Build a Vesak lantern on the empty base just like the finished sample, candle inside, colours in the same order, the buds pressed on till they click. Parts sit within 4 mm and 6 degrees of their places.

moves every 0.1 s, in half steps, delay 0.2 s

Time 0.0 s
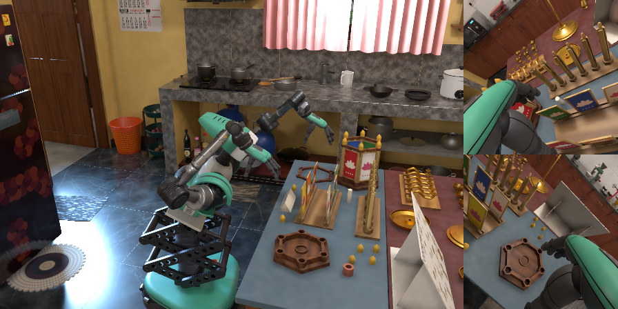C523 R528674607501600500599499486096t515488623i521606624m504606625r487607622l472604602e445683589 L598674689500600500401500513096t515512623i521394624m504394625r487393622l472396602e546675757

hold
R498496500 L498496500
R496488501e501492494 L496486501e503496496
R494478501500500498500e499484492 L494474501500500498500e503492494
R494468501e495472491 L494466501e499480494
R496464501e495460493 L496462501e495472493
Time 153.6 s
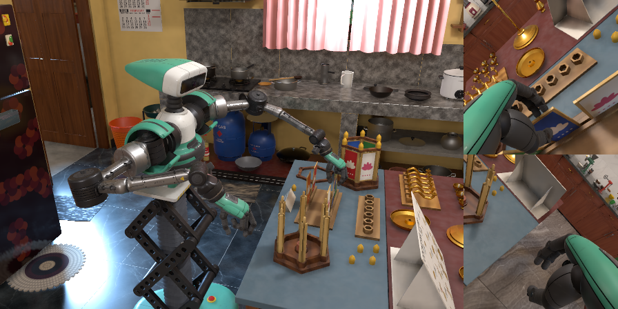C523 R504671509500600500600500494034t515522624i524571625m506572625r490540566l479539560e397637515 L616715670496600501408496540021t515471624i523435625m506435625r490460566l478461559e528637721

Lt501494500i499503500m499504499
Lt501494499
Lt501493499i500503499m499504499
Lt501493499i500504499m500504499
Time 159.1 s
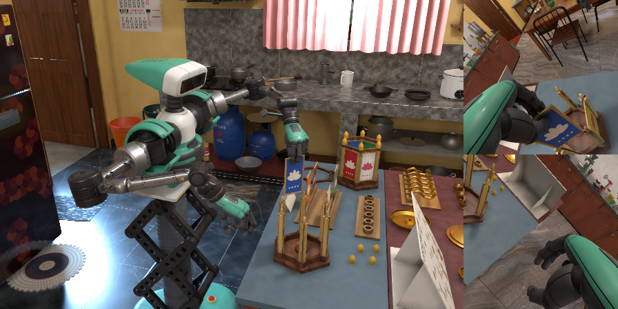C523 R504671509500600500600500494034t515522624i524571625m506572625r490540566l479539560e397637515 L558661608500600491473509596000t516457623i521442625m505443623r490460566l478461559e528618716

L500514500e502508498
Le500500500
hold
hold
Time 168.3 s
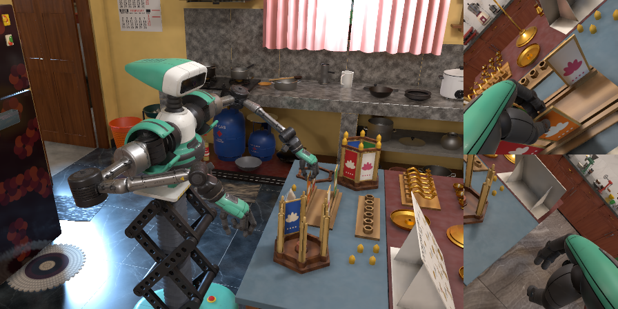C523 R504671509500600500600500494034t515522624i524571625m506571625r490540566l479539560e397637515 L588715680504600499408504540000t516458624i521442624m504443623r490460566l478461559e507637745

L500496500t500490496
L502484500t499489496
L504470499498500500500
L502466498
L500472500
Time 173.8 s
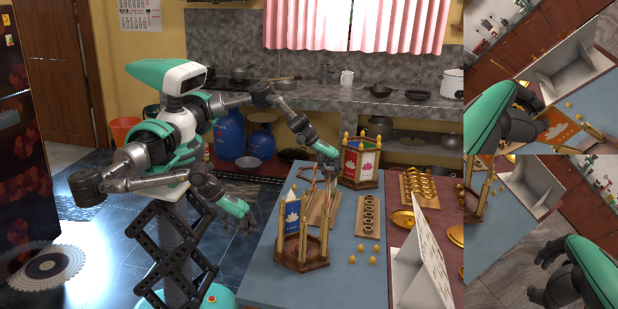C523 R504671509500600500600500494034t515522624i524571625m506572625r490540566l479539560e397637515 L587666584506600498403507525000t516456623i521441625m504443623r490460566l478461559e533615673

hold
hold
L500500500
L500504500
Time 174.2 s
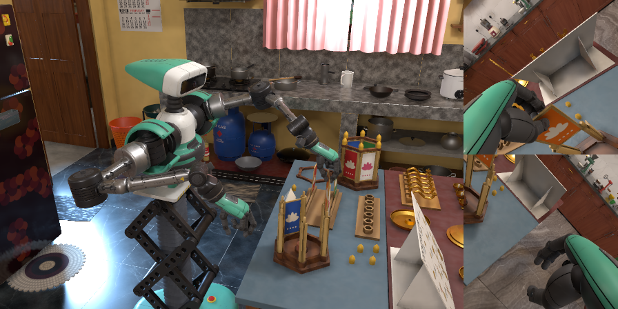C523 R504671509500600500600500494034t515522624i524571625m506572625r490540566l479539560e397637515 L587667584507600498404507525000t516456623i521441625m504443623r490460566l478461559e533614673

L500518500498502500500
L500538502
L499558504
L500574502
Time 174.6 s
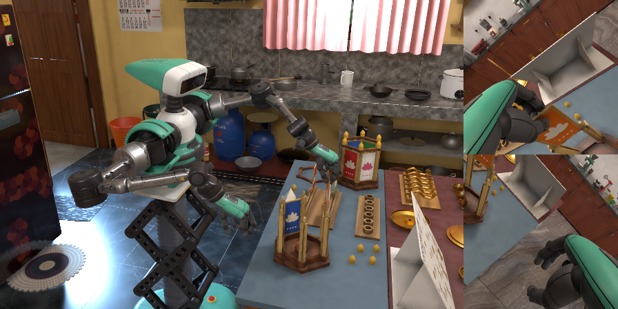C523 R504671509500600500600500494034t515522624i524571625m506571625r490540566l479539560e397637515 L587671584507600497404507526000t516456623i521441625m504443623r490460566l478461559e534616673

L500584500
L500588500e505538491
L500586500e503536490
L498578500e501532490
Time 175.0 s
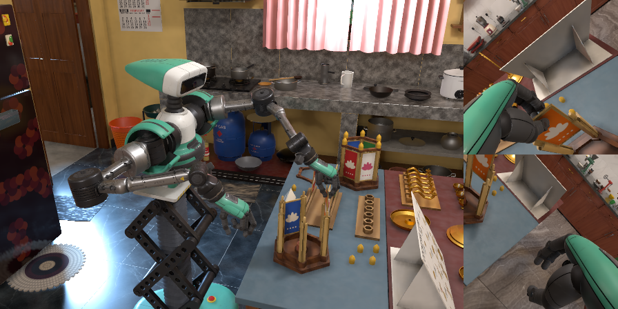C523 R504671509500600500600500494034t515522624i524571625m506571625r490540566l479539560e397637515 L587688584506600497404507526000t516456623i521441625m504443623r490460566l478461559e535624672

L498568502e501532492
L500550500e499522494
L500540500
L498530500
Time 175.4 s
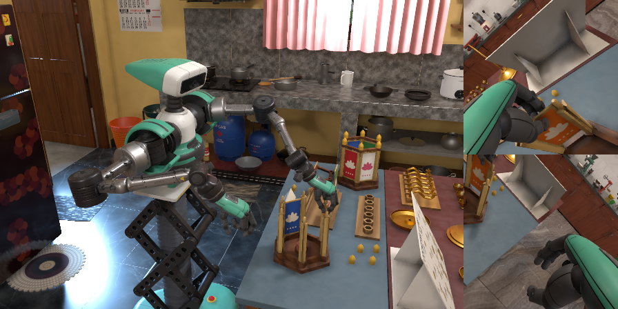C523 R504671509500600500600500494034t515522624i524571625m506571625r490540566l479539560e397636515 L587703584507600497404507526000t516456623i521441625m504443623r490460566l478461559e535630670

L500514500
hold
L500500502
hold
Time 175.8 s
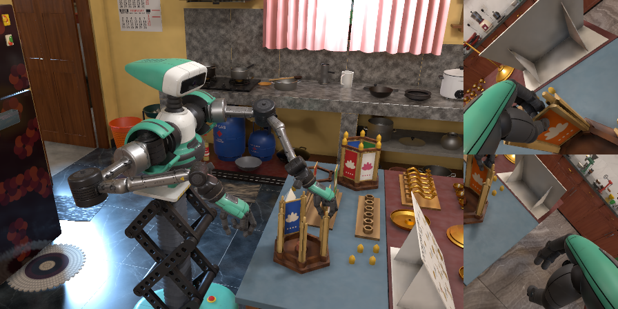C523 R504671509500600500600500494034t515522624i524571625m506572625r490540566l479539560e397637515 L587707584507600497404507526000t516456623i521441625m504443623r490460566l478461559e535633669

Lt500493497i500503499m500503498
Lt500497499i500501499m500501499
L500502500t500501500i500499500m500499500
Lt500501500i500499500m500499500
Lt500502500i500498500m500498500
Lt500502500i500498500m500497500
Lt500508500i500495500m500494501
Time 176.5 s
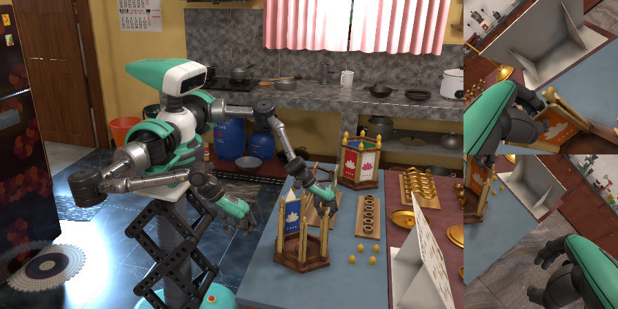C523 R504671509500600500600500494034t515522624i524571625m506571625r490540566l479539560e397637515 L587707584507600497404507526003t516458624i521439625m504441623r490460566l478461559e535633669

Lt499510500i501495500m501494501
Lt499509501i502498501m502497502
Lt499506501i502501500m502500501
hold
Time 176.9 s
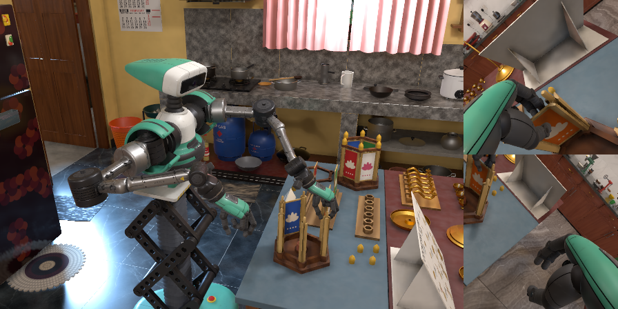C523 R504671509500600500600500494034t515522624i524571625m506571625r490540566l479539560e397637515 L587707584507600497404507526018t515467624i522434625m505435624r490460566l478461559e535633669

hold
L500480500t500503500i500498500m501498500
L500462500
L500442500
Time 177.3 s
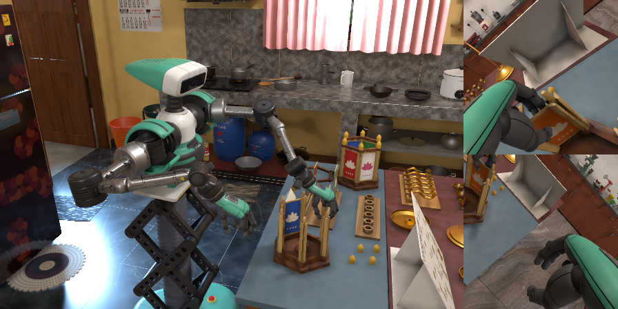C523 R504671509500600500600500494034t515522624i524571625m506571625r490540566l479539560e397637515 L587706584507600497404507526020t515471624i523436625m506436625r490460566l478461559e535632670

L500432502e498462512
L502418510
L509416524500502500500
L516446553502504502500
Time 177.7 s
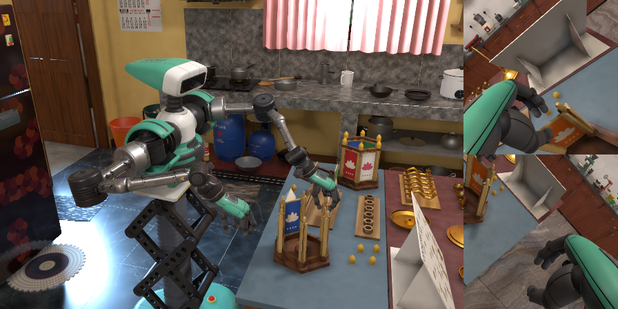C523 R504671508500600500600500494034t515522624i524571625m506571625r490540566l479539560e397636515 L587692585507600497404508526024t515473624i523434625m507434625r490460566l478461559e535625673

L526484585502506502500e507484578
L532512600502506502500e503496587
L532526600502506502500e499506587
L530532595502506502500e496514580
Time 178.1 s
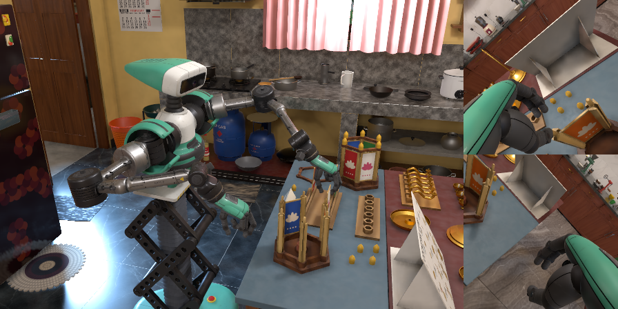C523 R504671509500600500600500494034t515522624i524571625m506571625r490540566l479539560e397637515 L592686600506600498405506530024t515473624i523434625m507434625r490460566l478461559e536621687

L528536595502506500500e493516576
L528536595500506500500e489514571
L528536595500506502500
L529534593502508502500
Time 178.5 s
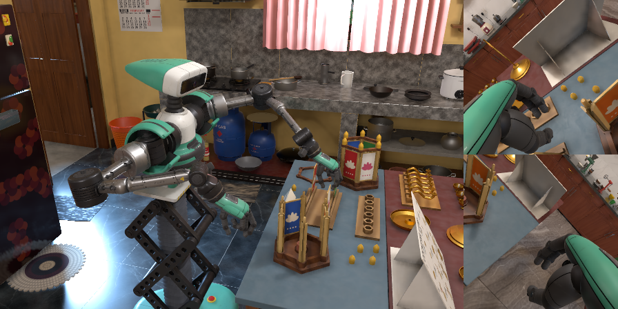C523 R504671508500600500600500494034t515522624i524571625m506571625r490540566l479539560e397637515 L597693621506600498406506534024t515473624i523434625m507434625r490460566l478461559e534624704

L527532587
L523528574500504500500
L517526559500504500500
L513524536
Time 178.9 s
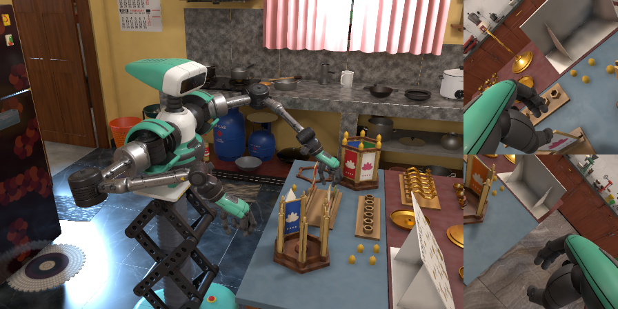C523 R504671509500600500600500494034t515522624i524571625m506571625r490540566l479539560e397637515 L602700639504600498408505538024t515473624i523434625m507434625r490460566l478461559e531628716

L506524517e500504502
L501516506
hold
hold
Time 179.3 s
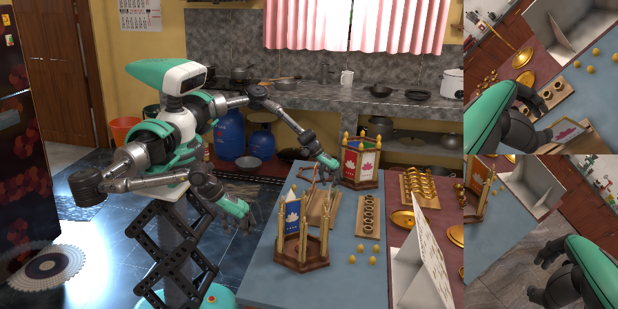C523 R504671509500600500600500494034t515522624i524571625m506571625r490540566l479539560e397637515 L604705645504600498408505539024t515473624i523434625m507434625r490460566l478461559e530630718

hold
L498512500502502502500
L498528498
L498538498
L500538500
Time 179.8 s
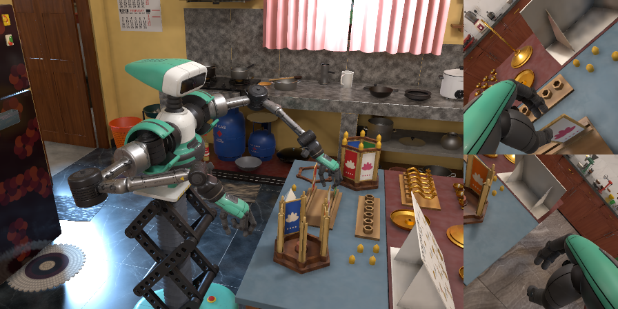C523 R504671509500600500600500494034t515522624i524571625m506571625r490540566l479539560e397637515 L604708644503600499408503540024t515473624i523434625m507434625r490460566l478461559e530631717

L500534502
L500524500
L498512500
hold
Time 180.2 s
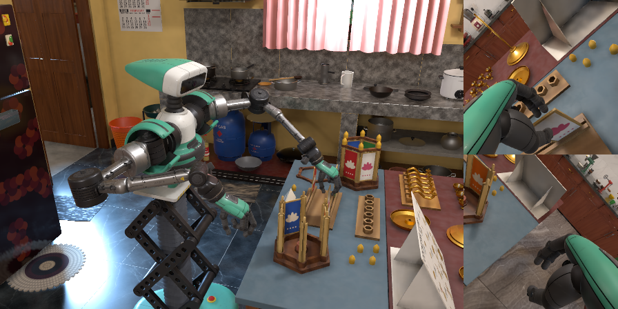C523 R504671509500600500600500494034t515522624i524571625m506571625r490540566l479539560e397637515 L604715645503600499408503540024t515473624i523434625m507434625r490460566l478461559e531634716

L500500500
hold
Lt500497500i499502500m499502500
Lt500496500m499504499
Lt500495500i499502500
Lt500495500i499502500m499504499
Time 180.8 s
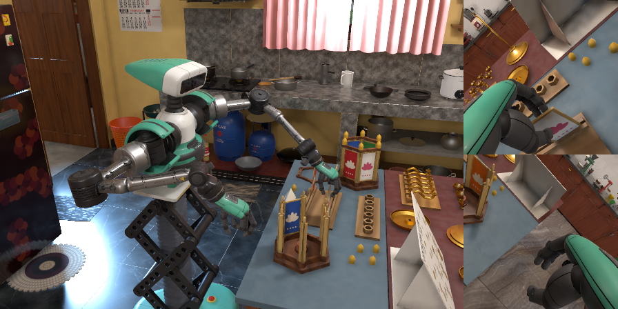C523 R504671509500600500600500494034t515522624i524571625m506571625r490540566l479539560e397637515 L604716644503600499408503540022t515472624i523435625m506435625r490460566l478461559e531634716

Lt501494499i500502500m499503499
Lt501494499i500503500m499503499
Lt501494499m499503499
Lt501495499i499503499m499503499
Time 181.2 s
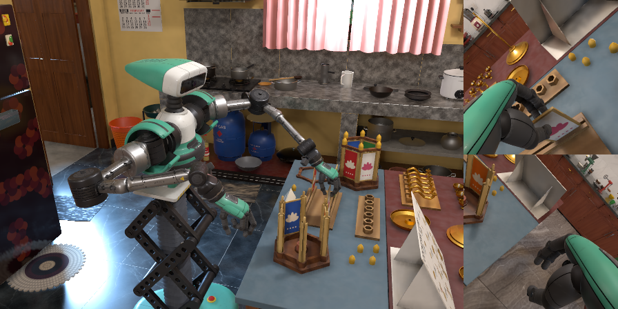C523 R504671509500600500600500494034t515522624i524571625m506571625r490540566l479539560e397637515 L604715644503600499408503540012t515465624i522437625m505440624r490460566l478461559e531634715

Lt501495499i499504499m500503499
Lt501495499m500503499
Li500503500m500503500
Lt500496500i500503499
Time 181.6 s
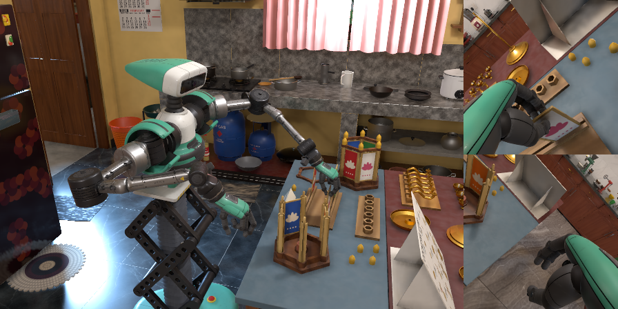C523 R504671509500600500600500494034t515522624i524571625m506571625r490540566l479539560e397637515 L604715644503600499408503540002t516459623i521441624m504443623r490460566l478461559e531634716

Lt499497500i500504499
L500498500t499496499m500503499
L502486500498500498500t499492498m501504498
L502472500496500497500t499490496
L502464502t499489496m501504498
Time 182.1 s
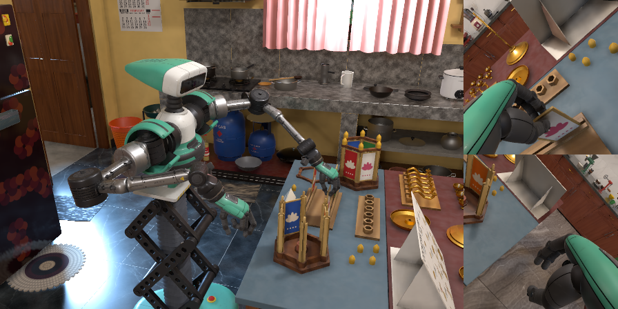C523 R504671509500600500600500494034t515522624i524571625m506571625r490540566l479539560e397637515 L604714644504600499408504540000t516459624i521443624m504444623r490460566l478461559e531634716

L500468502e497484506
L498482500e498484502
hold
hold
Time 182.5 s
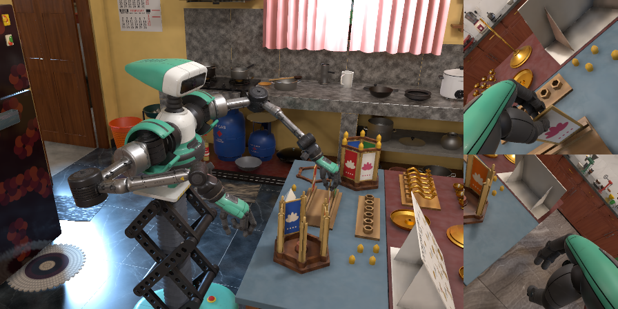C523 R504671509500600500600500494034t515522624i524571625m506571625r490540566l479539560e397637515 L604708644505600498408505540000t516458624i521442625m505444623r490460566l478461559e530631718

hold
hold
hold
L500482500
L500460500
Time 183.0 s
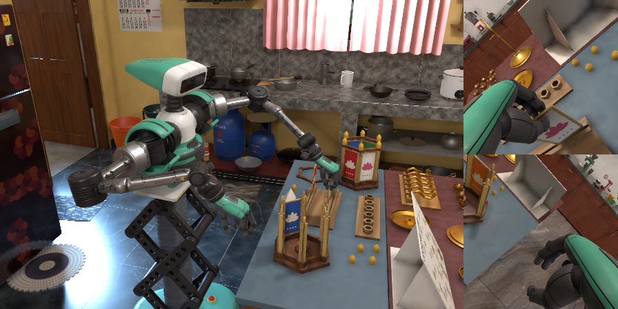C523 R504671509500600500600500494034t515522624i524571625m506571625r490540566l479539560e397636515 L604708644505600498408505540000t516458624i521442625m505444623r490460566l478461559e530631717

L500438500
L502424500
L500410500
L498398498500502500500e489462508
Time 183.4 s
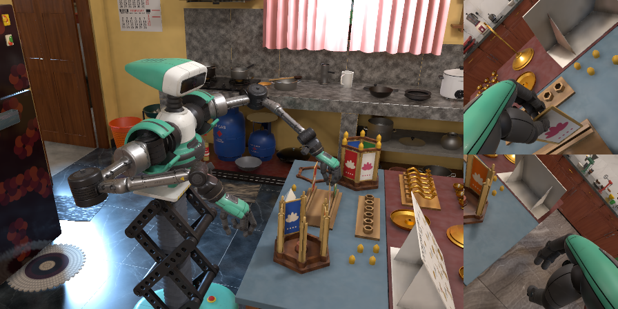C523 R504671509500600500600500494034t515522624i524571625m506571625r490540566l479539560e397636515 L604699644505600497408505540000t516458624i521442625m505444623r490460566l478461559e529627720

L497394491502504500500e492460501
L493394481502506500500e495462493
L485400465502512500500e498466488
L479408450500516502500e504468476
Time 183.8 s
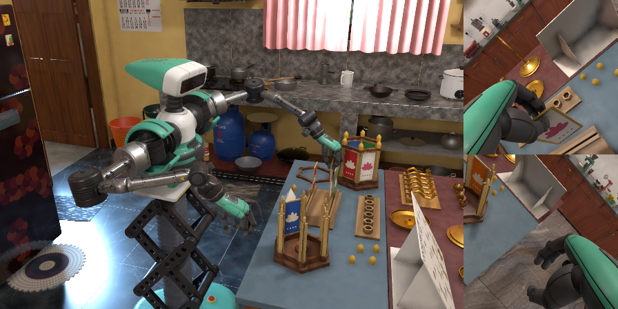C523 R504671509500600500600500494034t515522624i524571625m506571625r490540566l479539560e397637515 L604678643505600498409505541000t516458624i521442625m505444623r490460566l478461559e527620720

L471426435500522502500e507472469
L465440422500528500500
L461458411502530500500
L458472405502532500500
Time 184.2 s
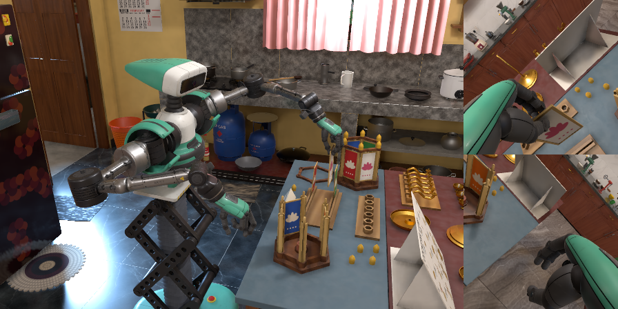C523 R504671509500600500600500494034t515522624i524571625m506571625r490540566l479539560e397637515 L599660631504600497416505553000t516458624i521442625m505444623r490460566l478461559e528614714

L456484402500534500500
L456488402498534500500e515496440
L456488402500534500500e512494435
L456488402500534500500e510498431
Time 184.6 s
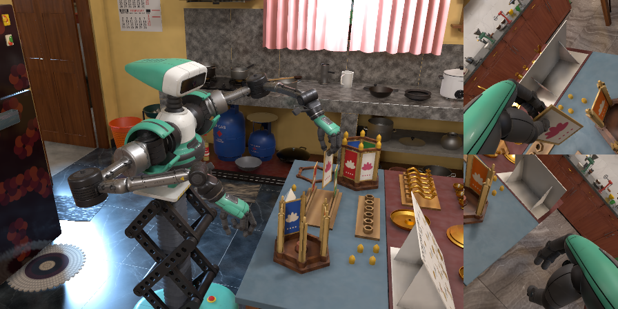C523 R504671509500600500600500494034t515522624i524571625m506571625r490540566l479539560e397637515 L590655611503600497431504572000t516458624i521442625m505444623r490460566l478461559e532613702

L456488402500534502500e509506427
L456490402500532502500e506510422
L458488405498532500500e502510421
L461490411498530500500e497512423
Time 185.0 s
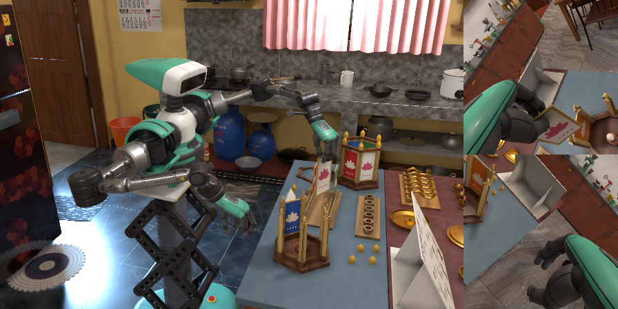C523 R504671509500600500600500494034t515522624i524571625m506571625r490540566l479539560e397637515 L581652590501600498451503587000t516458624i521442625m505444623r490460566l478461559e534613686

L468508431500524500500e495514437
L477524450500518500500e497518455
L488530472498510500500e502518476
L496528489e503514496
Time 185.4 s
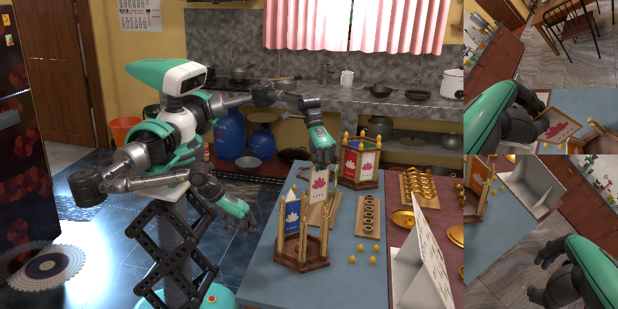C523 R504671508500600500600500494034t515522624i524571625m506571625r490540566l479539560e397637515 L574652573501600498469502595000t516458624i521442625m505444623r490460566l478461559e533616672

L500518500
hold
hold
hold
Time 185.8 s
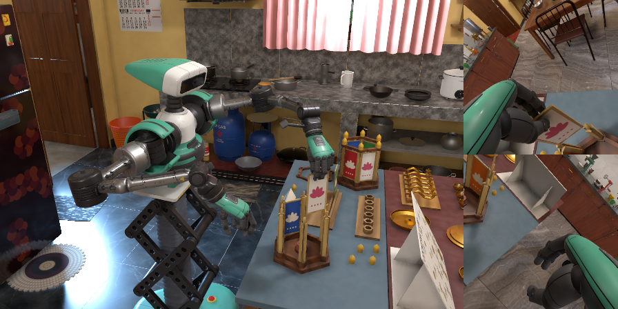C523 R504671509500600500600500494034t515522624i524571625m506571625r490540566l479539560e397637515 L573658570501600497472503596000t516458624i521442625m505444623r490460566l478461559e534618671

L500504502500502500500
L500510502500504500500
L500518500
L498524500
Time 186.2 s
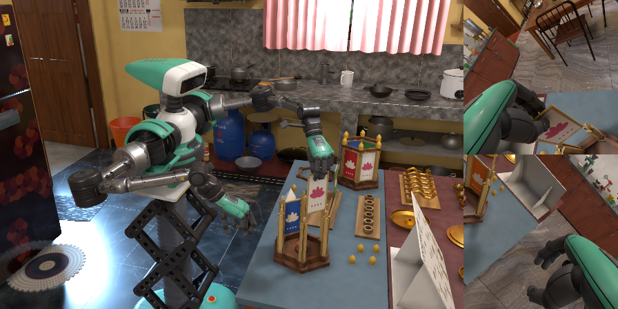C523 R504671508500600500600500494034t515522624i524571625m506571625r490540566l479539560e397637515 L573658570501600497473503596000t516458624i521442625m505444623r490460566l478461559e534619671

L498528500
L500526502
L500526500
L500524500
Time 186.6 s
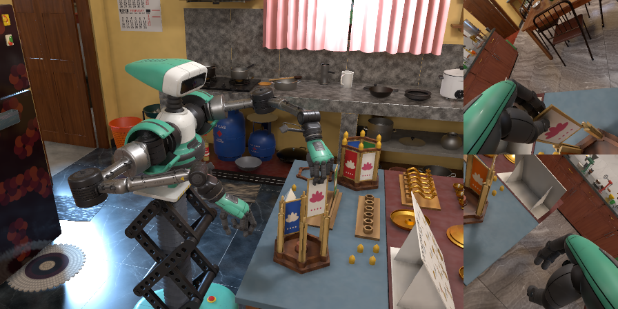C523 R504671509500600500600500494034t515522624i524571625m506571625r490540566l479539560e397637515 L573663570501600497474503596000t516458624i521442625m505444623r490460566l478461559e535621672

hold
hold
hold
L500518502
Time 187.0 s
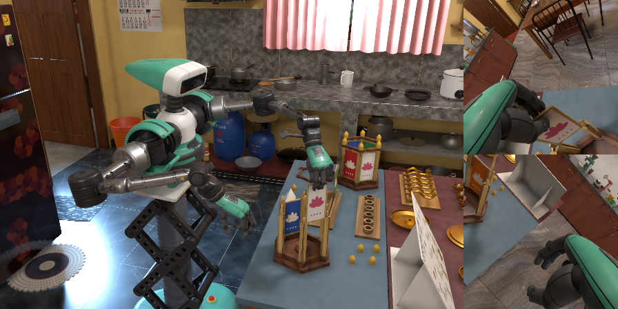C523 R504671509500600500600500494034t515522624i524571625m506571625r490540566l479539560e397637515 L573667570501600497474503596000t516458624i521442625m505444623r490460566l478461559e535623672

L500540502
L500562502e503522507
L500574502e504526503
L500582502e504534501
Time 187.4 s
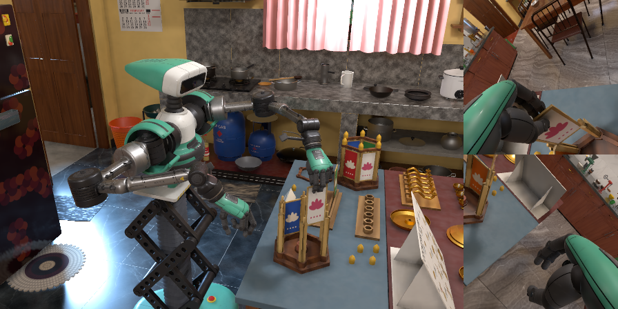C523 R504671509500600500600500494034t515522624i524571625m506571625r490540566l479539560e397637515 L573673570501600497474503596000t516458624i521442625m505444623r490460566l478461559e536626673

L500588500e502540498
L500586500498500500500e503540494
L500578500e501538492
L500566500e499532494
